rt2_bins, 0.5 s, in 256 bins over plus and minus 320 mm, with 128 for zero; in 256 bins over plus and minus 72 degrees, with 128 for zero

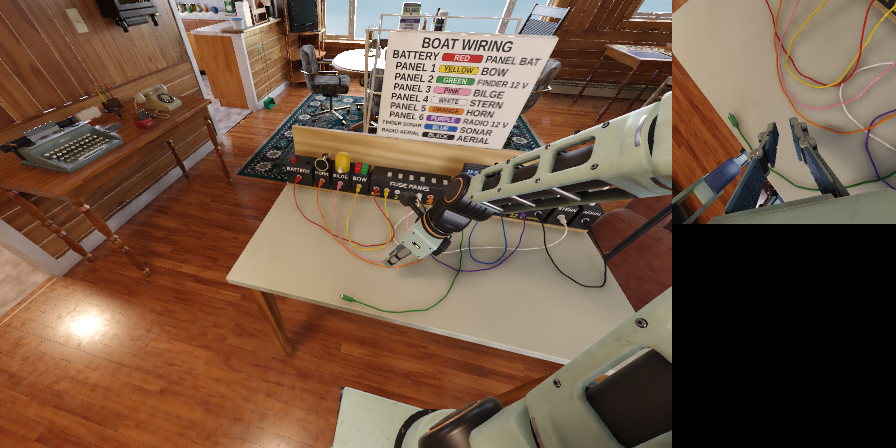R 415 104 109, 17 32 -93, 90 -44 1, 22. Base. Camera -2 154 637, 68 17 -72, 24 -97 0

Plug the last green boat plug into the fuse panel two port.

0 96 154 114 128 128 156 214 128 128 128
